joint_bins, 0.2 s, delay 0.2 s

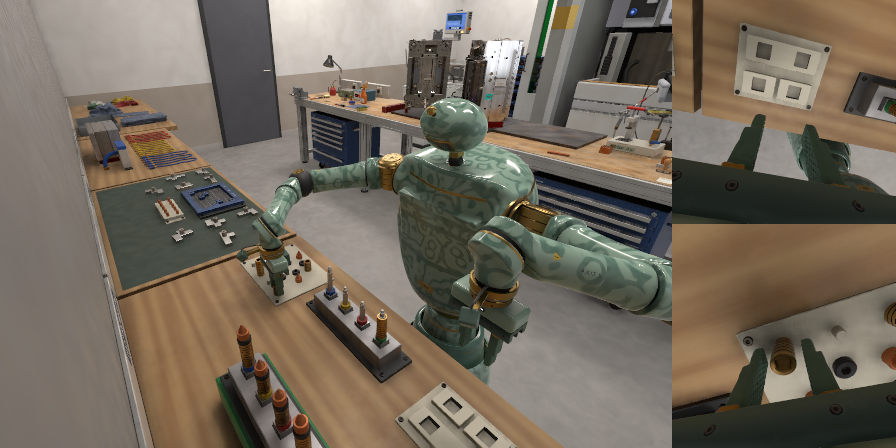R joints 91 44 -85 92 116 -107 87, 542 -241 23, 0 0 -100, -8 -100 0, 38. L joints 126 69 -94 114 153 -130 94, 424 339 209, 0 -1 -100, 1 -100 1, 40. Torso joints 263. Base. Camera 865 565 700, -49 -73 -48, -82 57 -2

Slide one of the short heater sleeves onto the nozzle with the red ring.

128 128 128 129 127 129 127 10 128 128 128 128 128 128 128 93 128 128 128 128
